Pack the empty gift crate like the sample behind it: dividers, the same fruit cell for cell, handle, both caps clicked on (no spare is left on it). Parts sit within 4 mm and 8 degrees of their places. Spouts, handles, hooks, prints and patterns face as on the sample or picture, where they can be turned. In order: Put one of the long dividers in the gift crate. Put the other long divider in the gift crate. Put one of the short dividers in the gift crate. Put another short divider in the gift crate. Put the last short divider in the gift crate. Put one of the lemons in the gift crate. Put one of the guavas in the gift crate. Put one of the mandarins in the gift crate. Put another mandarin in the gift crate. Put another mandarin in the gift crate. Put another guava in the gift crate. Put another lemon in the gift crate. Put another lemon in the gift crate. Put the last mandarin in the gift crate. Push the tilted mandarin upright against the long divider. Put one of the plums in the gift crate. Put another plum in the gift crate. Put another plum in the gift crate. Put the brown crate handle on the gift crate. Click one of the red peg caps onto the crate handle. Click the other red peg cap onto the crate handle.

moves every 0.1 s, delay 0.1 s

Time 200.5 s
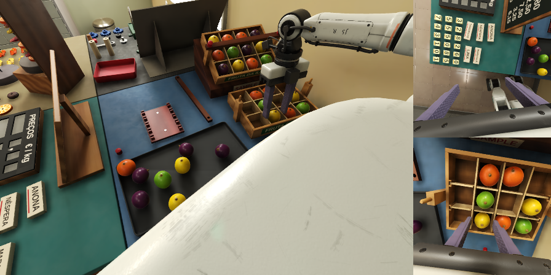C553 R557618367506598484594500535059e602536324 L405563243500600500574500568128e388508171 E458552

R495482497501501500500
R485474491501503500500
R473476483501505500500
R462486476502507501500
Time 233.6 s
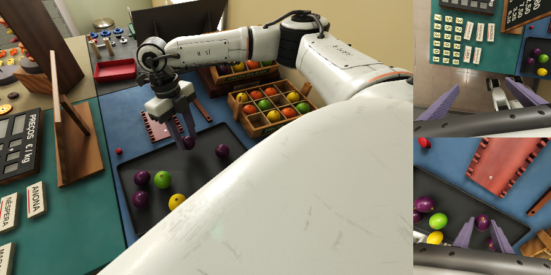C553 R485620337517598487561500579043e550546346 L405564243500600500574500568128e388509171 E458552

R501499499509492513500
R501500499508492513500
R502500500508492514500
R502500500508491514500
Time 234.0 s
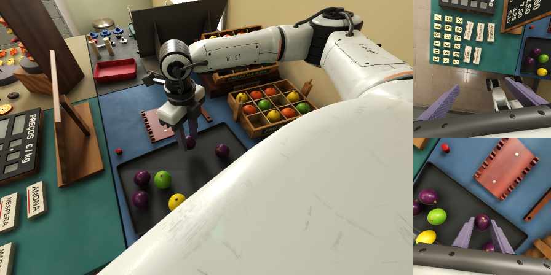C553 R486620337497600502551500586043e564545344 L405564243500600500574500568128e388509171 E458552

R502500499507491514500
R501500499507492515500
R501499499506492515500
R502500499506492515500
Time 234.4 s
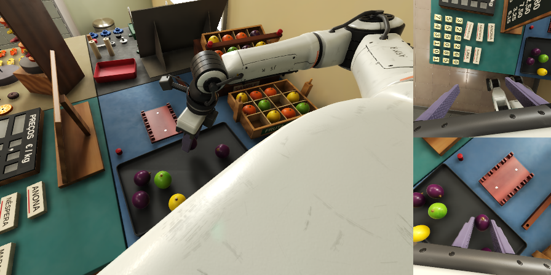C553 R486620337473596511539500592043e580545339 L405564243500600500574500568128e388509171 E458552

R502501499506492516500
R501501499505492516500
R501500499504492516500
R501501499504491516500
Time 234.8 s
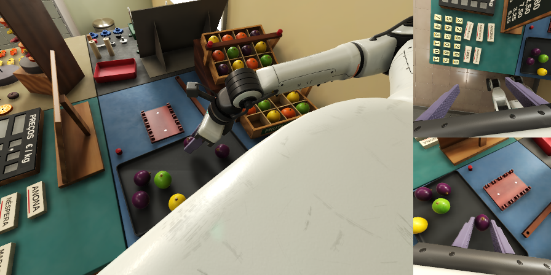C553 R487620336450585514527500596043e595542330 L405564243500600500574500568128e388509171 E458552

R501502498503491515500
R501502499502493514500
R501503499502495512500
R501505499501497507500
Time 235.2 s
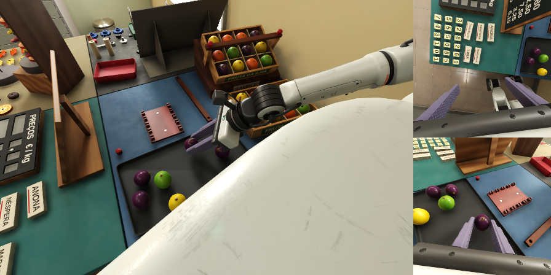C553 R488621336431571510515501599043e602539324 L405564243500600500574500568128e388509171 E458552

R500507500501498503500
R499507500
R500505499
R500502500
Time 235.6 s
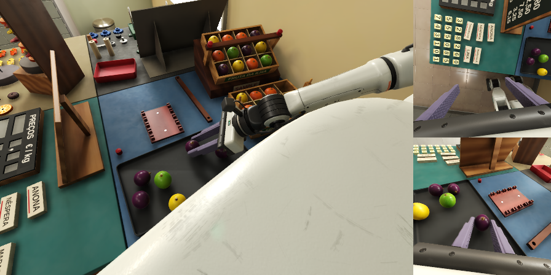C553 R488624335427568509512500599043e601540325 L405564243500600500574500568128e388509171 E458552

hold
hold
R500500500500500501515
hold
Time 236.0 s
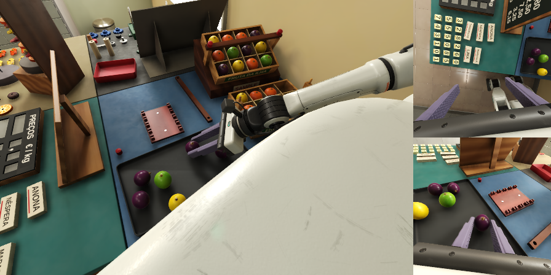C553 R487624335427567509512500599043e601540325 L405564243500600500574500568128e388509171 E458552

hold
hold
hold
hold
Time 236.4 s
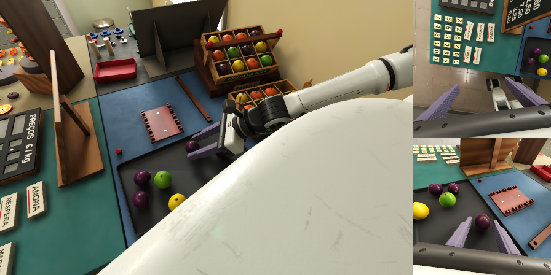C553 R488624335427567509512500599058e601540325 L405564243500600500574500568128e388509171 E458552

R500500500500500499500
R500500501500500498500
R499500501500500496500
R500500500499501492500
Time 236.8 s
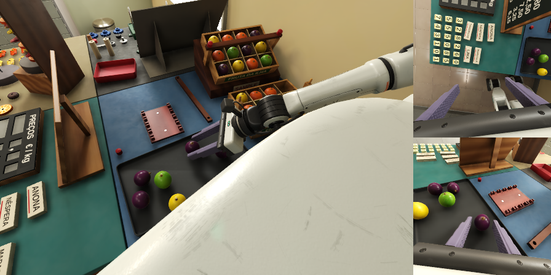C553 R487624336429570509513500599058e601540325 L405564243500600500574500568128e388509171 E458552

R500500499498501488500
R500500499497501485500
R500500500497501483500
R500500500497500482500
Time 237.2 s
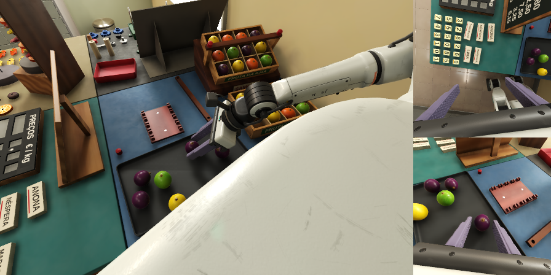C553 R488624336446584508514500599058e595542330 L405564243500600500574500568128e388509171 E458552

R501501500497501482500
R501501500498501483500e469504519
R501500500498501483500
R501500500497501483500
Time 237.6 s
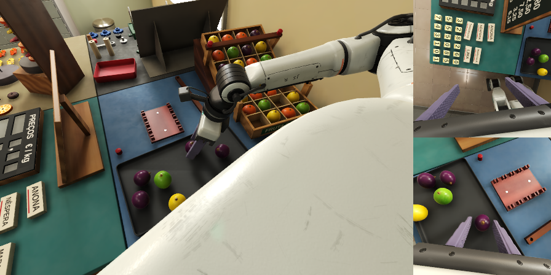C553 R488624335470595505515500599058e581544338 L405563243500600500574500568128e388508171 E458552

R500500500497501483500
R500500500498501484500
R500500500498500486500
R501500500498500490500
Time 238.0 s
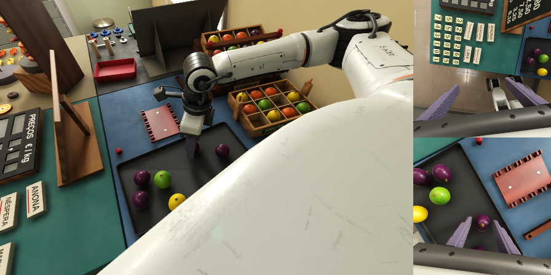C553 R488624335494600501516500599058e566545343 L405563243500600500574500568128e388508171 E458552

R501500500499500494500
hold
hold
hold
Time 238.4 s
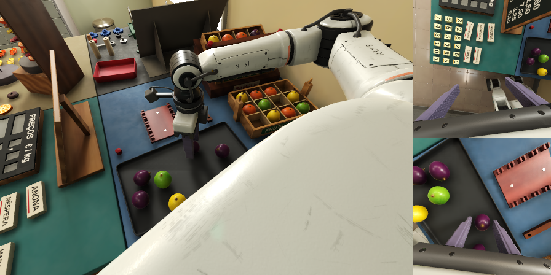C553 R488624335499600500516500599058e562545344 L405563243500600500574500568128e388508171 E458552

R500500500500500500484
hold
hold
hold
R500497500
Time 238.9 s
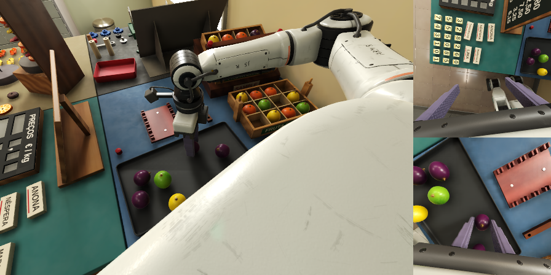C553 R488624335499600500516500599043e562545344 L405563243500600500574500568128e388508171 E458552

R500491500
R503482501
R508474503
R519472506
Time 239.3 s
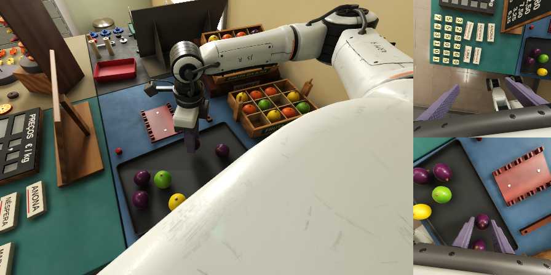C553 R490616336499600500516500599043e565543344 L405563243500600500574500568128e388508171 E458552

R534475511
R545481514
R549489515
R550494517
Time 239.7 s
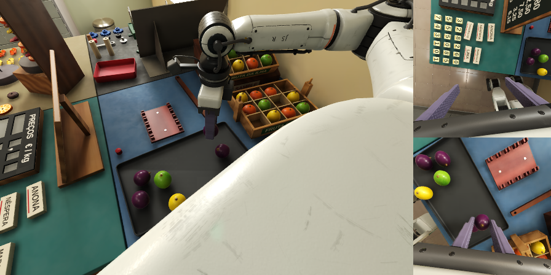C553 R508608342499600500516500599043e584539337 L405563243500600500574500568128e388508171 E458552

R550496519
R549497522
R548498525
R546497528
